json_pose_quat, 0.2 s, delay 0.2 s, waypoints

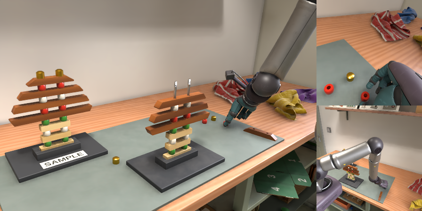R 545 -246 27, 37 20 -91, 49 -87 1, 17, tips 15 25 125, 16 69 125, 6 44 74, -10 41 66, -22 39 59. Base. Camera 29 537 394, 71 -62 -33, -64 -77 4
{"arm": {"position": [0.545, -0.246, 0.027], "rotation": [0.052, -0.944, -0.250, -0.210], "gripper": 0.017, "thumb": [0.015, 0.025, 0.125], "index": [0.016, 0.069, 0.125], "middle": [0.006, 0.044, 0.074], "ring": [-0.010, 0.041, 0.066], "little": [-0.022, 0.039, 0.059]}, "base": [0.000, 0.000, 0.000]}

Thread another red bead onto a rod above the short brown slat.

{"arm": {"position": [0.545, -0.246, 0.025], "rotation": [0.058, -0.944, -0.249, -0.210], "gripper": 0.009, "thumb": [0.015, 0.031, 0.125], "index": [0.016, 0.064, 0.125], "middle": [0.006, 0.043, 0.074], "little": [-0.021, 0.039, 0.058]}, "base": [0.000, 0.001, 0.000]}
